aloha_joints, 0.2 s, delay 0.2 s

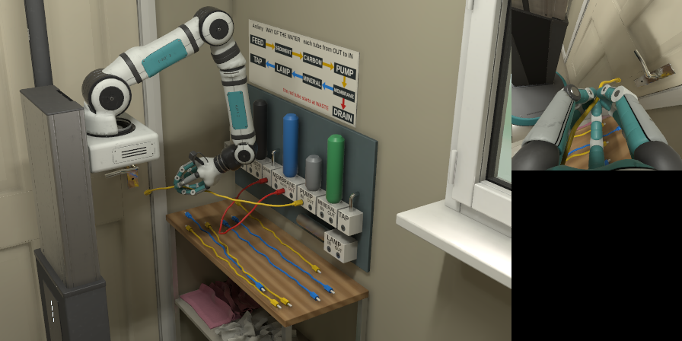R joints 7 57 114 31 66 -67, 310 85 1045, -65 55 -52, 74 62 -27, 9, tips 0 -13 146, 12 -4 147, 8 10 147, -7 9 146, -12 -5 147. Torso joints 945. Base. Camera -578 -1834 1956, 48 79 -38, 85 -52 -1
[0.131, 1.000, 1.994, 0.533, 1.149, -1.165, 0.06, 0.000, -0.013, 0.146, 0.012, -0.004, 0.147, 0.008, 0.010, 0.147, -0.007, 0.009, 0.146, -0.012, -0.005, 0.147, 0.945, 0.000, 0.000, 0.000]

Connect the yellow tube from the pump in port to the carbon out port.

[-0.048, 0.901, 2.217, 0.815, 0.953, -1.238, 0.04, 0.000, -0.013, 0.146, 0.012, -0.004, 0.147, 0.008, 0.010, 0.147, -0.006, 0.008, 0.146, -0.012, -0.004, 0.146, 0.945, 0.000, 0.000, -0.001]
